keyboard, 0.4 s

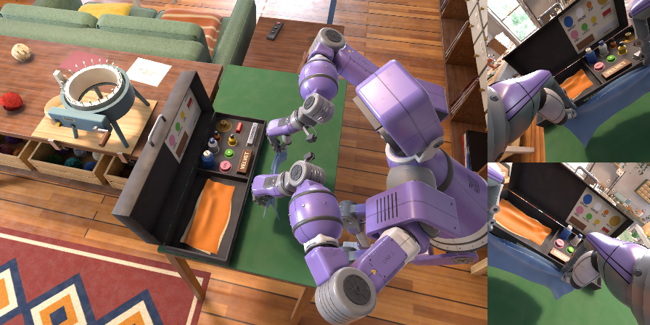R 69 939 658, -2 100 -4, -97 -1 25, 0, tips 16 34 124, 21 46 124, 3 43 124, -12 47 121. L 27 942 487, 0 100 5, 97 1 -25, 0, tips 17 -36 124, 21 -49 125, 5 -45 124, -13 -47 122. Base. Camera 1096, -4 84 54, 100 4 0

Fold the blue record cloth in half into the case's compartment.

R> a31 f3 s44 L> a33 f1 s44
